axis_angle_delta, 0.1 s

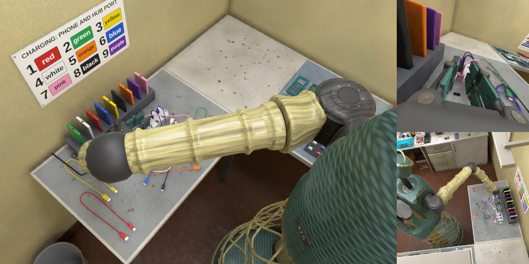R 511 -621 65, -76 -63 -17, -64 77 0, 23. Camera 506 108 1117, -17 -51 -84, -98 20 7

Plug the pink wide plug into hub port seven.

position: 0.1 0.0 0.0; rotation: 0.71 -0.69 0.15 0.2; gripper: 2.9
